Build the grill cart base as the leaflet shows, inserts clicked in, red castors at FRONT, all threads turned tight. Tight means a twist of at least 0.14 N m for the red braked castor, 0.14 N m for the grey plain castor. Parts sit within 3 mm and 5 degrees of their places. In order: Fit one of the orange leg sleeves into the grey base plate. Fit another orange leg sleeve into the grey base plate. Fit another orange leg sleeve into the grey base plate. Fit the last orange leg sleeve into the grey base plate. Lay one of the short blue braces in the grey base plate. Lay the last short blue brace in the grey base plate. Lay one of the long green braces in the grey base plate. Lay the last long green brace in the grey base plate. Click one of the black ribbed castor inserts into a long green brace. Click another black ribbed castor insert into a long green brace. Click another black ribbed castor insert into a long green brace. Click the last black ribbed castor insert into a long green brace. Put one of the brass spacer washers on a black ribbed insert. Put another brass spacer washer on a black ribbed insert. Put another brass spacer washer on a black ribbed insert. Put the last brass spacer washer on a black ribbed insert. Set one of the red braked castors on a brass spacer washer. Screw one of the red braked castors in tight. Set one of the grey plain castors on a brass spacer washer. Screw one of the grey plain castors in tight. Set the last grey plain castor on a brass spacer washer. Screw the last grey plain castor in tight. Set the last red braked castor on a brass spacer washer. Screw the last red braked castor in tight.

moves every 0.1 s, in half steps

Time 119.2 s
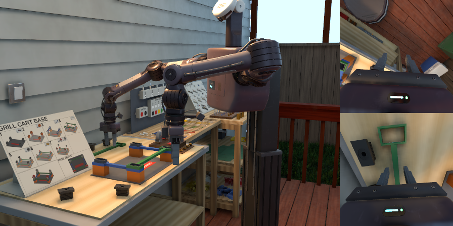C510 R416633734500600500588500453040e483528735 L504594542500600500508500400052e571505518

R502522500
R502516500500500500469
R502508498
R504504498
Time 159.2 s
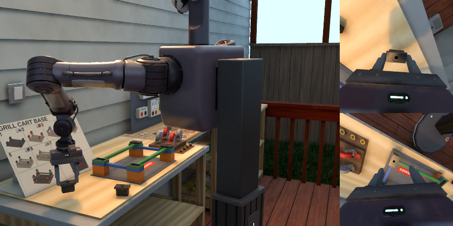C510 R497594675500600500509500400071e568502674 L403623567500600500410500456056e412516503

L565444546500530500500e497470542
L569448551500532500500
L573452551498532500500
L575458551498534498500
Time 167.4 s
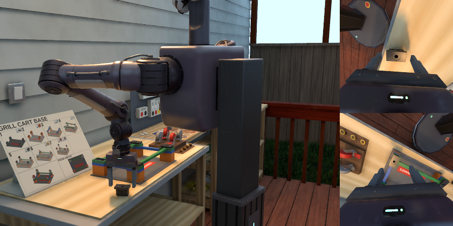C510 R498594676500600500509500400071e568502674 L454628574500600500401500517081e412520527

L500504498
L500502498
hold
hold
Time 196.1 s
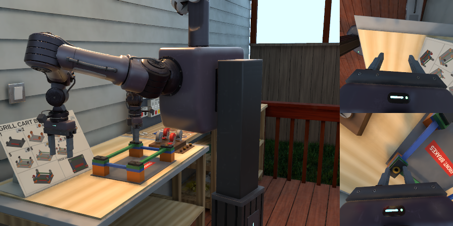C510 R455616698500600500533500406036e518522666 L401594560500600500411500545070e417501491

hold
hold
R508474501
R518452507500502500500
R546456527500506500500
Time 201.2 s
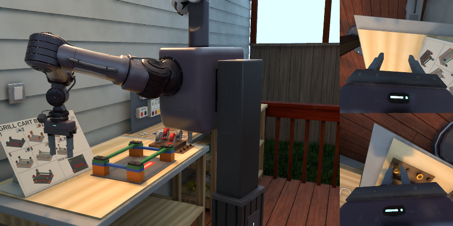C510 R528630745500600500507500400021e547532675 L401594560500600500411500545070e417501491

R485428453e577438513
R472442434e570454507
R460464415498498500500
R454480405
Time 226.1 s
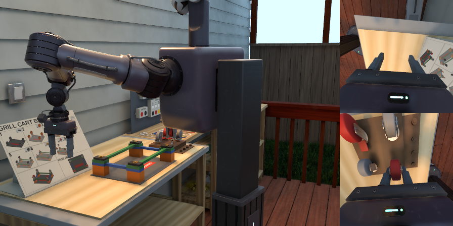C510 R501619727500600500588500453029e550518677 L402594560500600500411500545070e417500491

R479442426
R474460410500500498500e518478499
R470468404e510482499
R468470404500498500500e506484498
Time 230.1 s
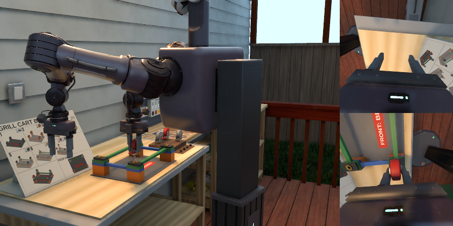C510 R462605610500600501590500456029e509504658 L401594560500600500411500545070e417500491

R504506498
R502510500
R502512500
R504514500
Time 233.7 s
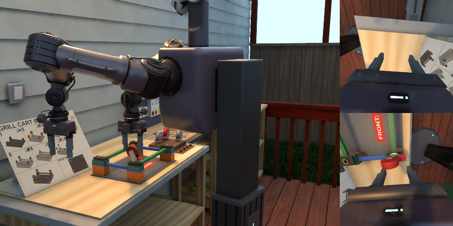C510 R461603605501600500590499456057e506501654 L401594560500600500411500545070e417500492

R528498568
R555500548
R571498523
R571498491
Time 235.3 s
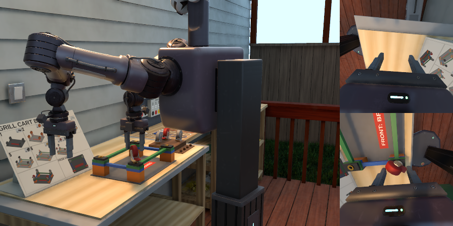C510 R464603613500600500590500456058e511500658 L401594560500600500411500545070e417500492

R566500532
R572498501e535492520
R568498470
R548498445
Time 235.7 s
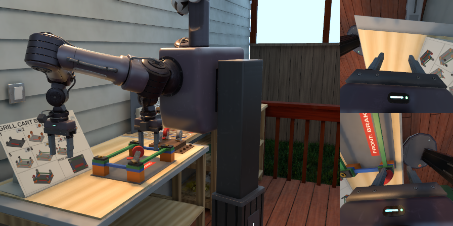C510 R478603612500600500590500456058e519499663 L402594560500600500411500545070e417501491

R523498431
R489500431
R464500441500496498500
R444500470500482500500e457498461
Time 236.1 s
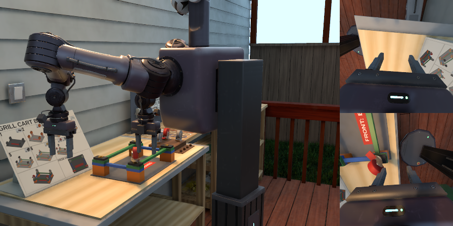C510 R475603599500600500590500457058e508501656 L401594560500600500411500545070e417501491

R436500500498470500500e476492474
R441498536498466500500e496498496
R456498561500466502500e513502513
R485500575500466502500e530494526
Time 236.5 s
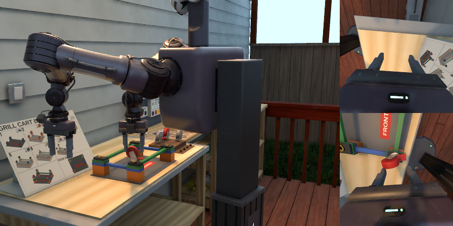C510 R462603607501600500599499484058e507500654 L401594560500600500411500545070e417500492

R513498577500464500500
R526498560500466500500
R530498538500468502500
R519498519500480502500
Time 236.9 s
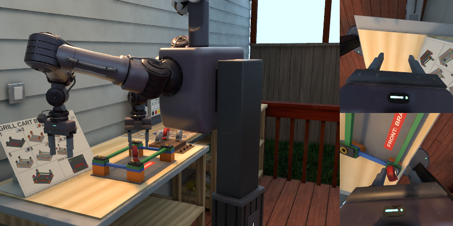C510 R466603619500600499600500509058e515497660 L401594560500600500411500545070e417501491

hold
hold
hold
hold
hold
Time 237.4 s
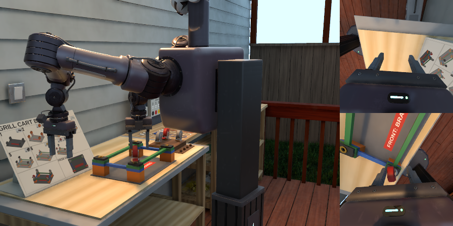C510 R466603619500600499600500510058e516497661 L401594560500600500411500545070e417501491

R493512480
R485526459
R485538457
R490548467500500498465
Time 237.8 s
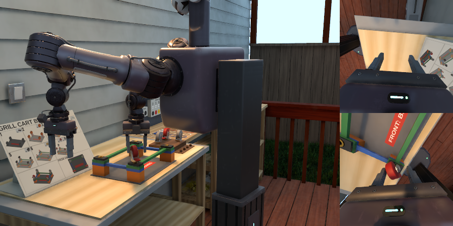C510 R464608612500600500600500510058e510501657 L401594560500600500411500545070e417501491

R495526484
R502506496500504500500
R506498500500506500500
R504498502500508500500
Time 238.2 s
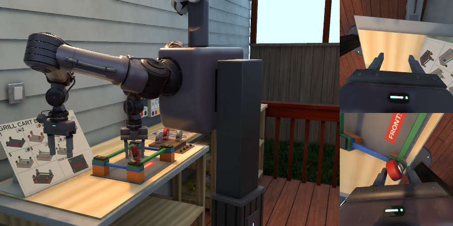C510 R463612610500600500600500507046e507504656 L401594560500600500411500545070e417501491

R502500500500520500500e496502498
R502500498500534500500
R500500498500540500500
R500500498500540500500
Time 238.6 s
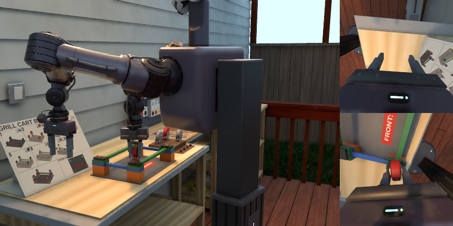C510 R463612611500600500599500485029e507505656 L401594560500600500411500545070e417500491

R500500498500534500494
R500500498500530500500
R500500498500528500500
R500500498500526500500
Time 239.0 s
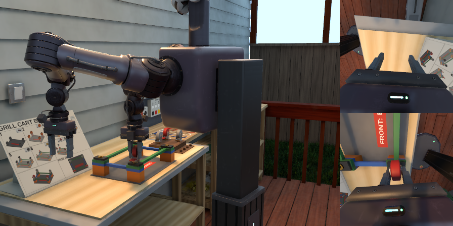C510 R463612611500600500593500463028e508507657 L401594560500600500411500545070e417500491

R500500498500520500500
R500500498500514500500
R500500498500512500500
R500500498500514500500
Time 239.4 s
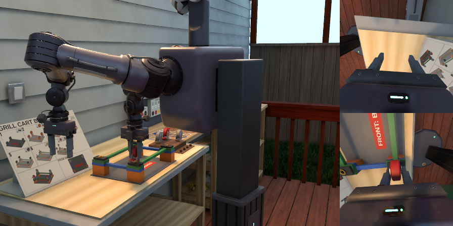C510 R463612611500600500589500455029e508508657 L401594560500600500411500545070e417500491

R502498500500500500500
hold
hold
hold
hold
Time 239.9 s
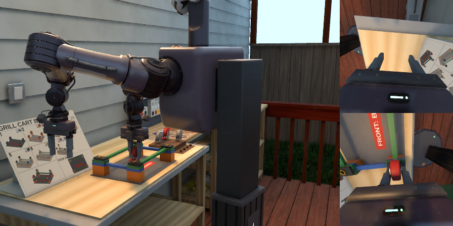C510 R463612610501600500589499454029e508508657 L401594560500600500411500545070e417500491

R502498500500498502523
hold
R502498500500500500500
hold
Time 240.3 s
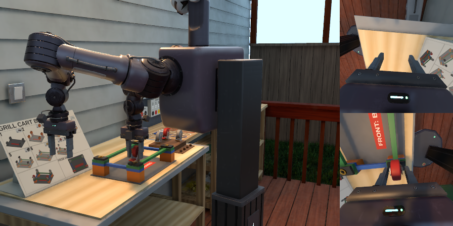C510 R463612610500600500589500455051e508508658 L401594560500600500411500545070e417500491

R504500500
hold
R504496500
R504474500
R502448500
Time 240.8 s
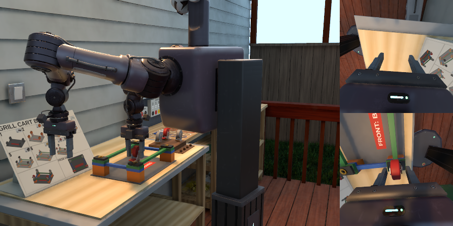C510 R463609611500600500589500455052e509507658 L401594560500600500411500545070e417500491

R504428500
R510418507500502500500
R530436532500506500500e548462525
R554464562500510500500e572472539
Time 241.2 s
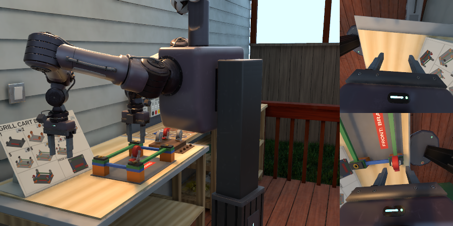C510 R464595612500600500589500454052e516498661 L401594560500600500411500545070e417500491

R569486581500512500500e588472540
R572496585498512500500e594478536
R571498583498512500500e598496537
R571500581500512500500e598508531
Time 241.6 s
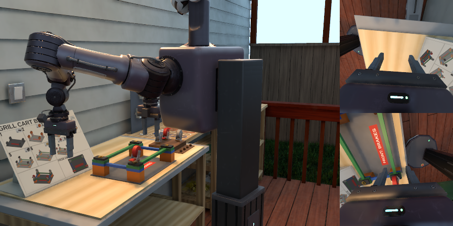C510 R480592632500600499584500445052e538494670 L402594560500600500411500545070e417500491

R571500581502512500500e599512523
R567500577500512500500e593516514
R554504560500510500500
R535510540500506500500
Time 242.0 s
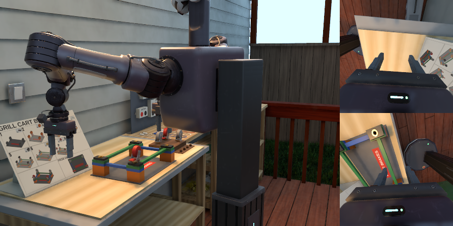C510 R494593648499600499578500438052e559498674 L402594560500600500411500545070e417500491

R519508519
R506502504502502498500
hold
hold
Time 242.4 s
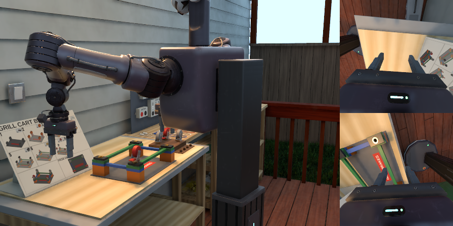C510 R496594651500600500577500437052e561499674 L401594560500600500411500545070e417500491

hold
hold
hold
R500500498
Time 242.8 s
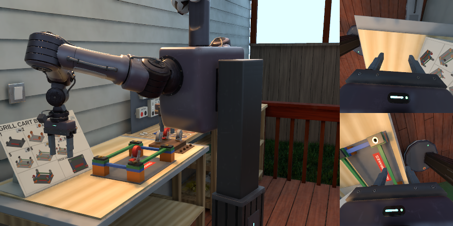C510 R496594651500600500577500437052e561499674 L402594560500600500411500545070e417500491

hold
hold
hold
B500499501
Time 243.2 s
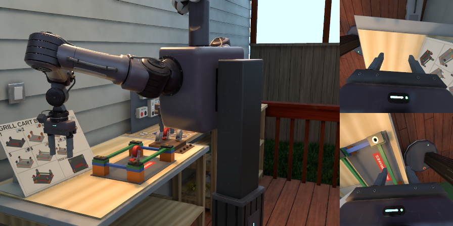C510 R496594651500600500577500437052e561499674 L401594560500600500411500545070e417500491

B501493509
B503482525
B505470543
B507462554
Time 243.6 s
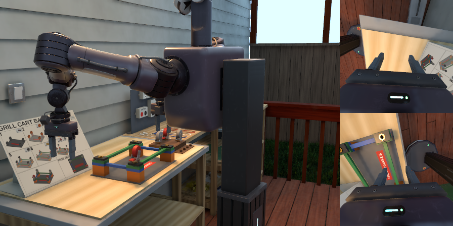C510 R490594654500600500583500444052e555499682 L405594555501600501407500536070e425500490

B508459557
B507463551
B505472539
B503485522
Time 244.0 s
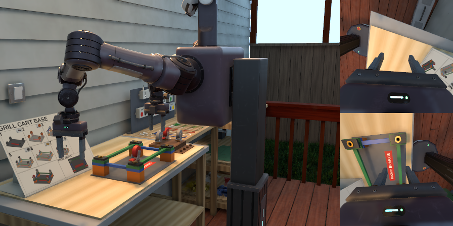C510 R483594662500600499590500457052e542499698 L413594552500600500403500523070e443500488

hold
hold
hold
hold
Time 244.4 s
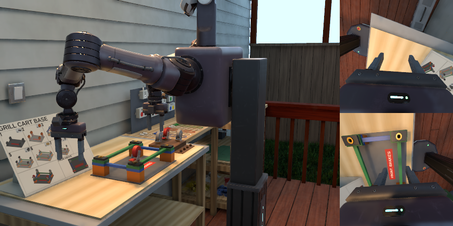C510 R482594660500600500590500457052e540499699 L412594549500600501402500522070e444500487

hold
hold
hold
hold
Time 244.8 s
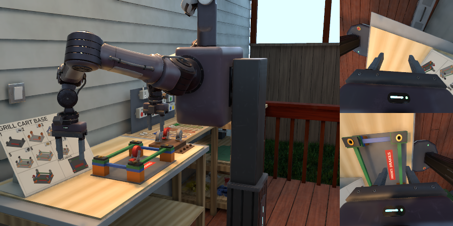C510 R483594661500600500590500457052e540499699 L413594551500600500403500522070e444500488

hold
hold
hold
hold
hold
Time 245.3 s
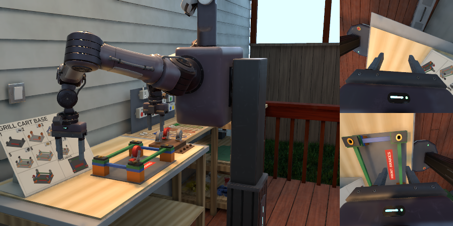C510 R483594661500600500590500457052e540499699 L413594550500600500403500522070e444500487

R510504525
R519508551
R527512574
R534514590
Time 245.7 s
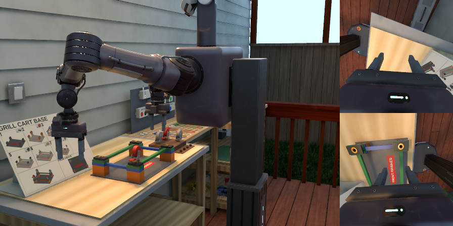C510 R485595668500600500590500457052e549502701 L413594550500600500402500522070e444500487

R535516599e564524506
R535516599e554520502
R534516596
R534516596
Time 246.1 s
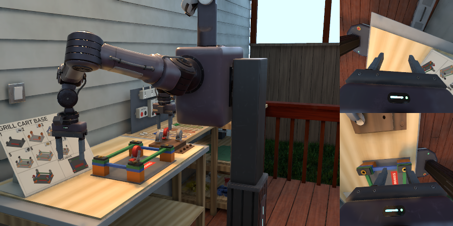C510 R493600693500600499590500457052e563508702 L413594550500600500403500522070e444500487

R533516598
R533516598
R536516597e516520499
R536514597e506518500
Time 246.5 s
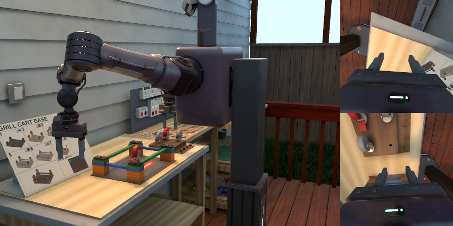C510 R500604715500600499590500457052e570513701 L413594550500600500402500522070e444500487

R534514596
R532514594
R532514594
R530514588
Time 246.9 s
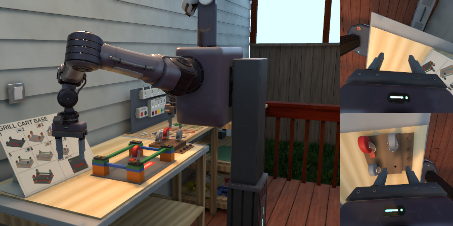C510 R507607735500600499590500457052e568515702 L413594550500600500403500522070e444500487

R522514564
R512512537
R507508517
R506502506
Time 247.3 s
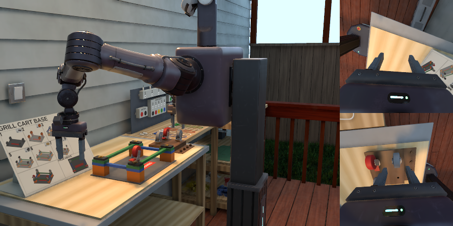C510 R511611748500600500590500457052e564515703 L413594551500600500403500522070e444500487

hold
hold
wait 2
R500498496
R498496494
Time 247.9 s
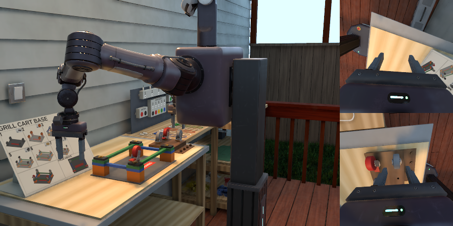C510 R511611748500600500590500457052e564515703 L413594551500600500402500522070e444500487

hold
hold
hold
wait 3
R504518496500504500500e492514503
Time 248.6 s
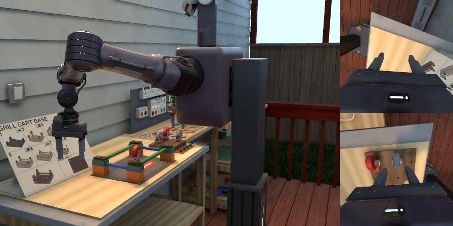C510 R511611748500600500590500457052e564515703 L413594550500600500403500522070e444500487

R506542496e486520501
R506558496500502500500e480520503
R500556498500502500500e476528502
R500544498
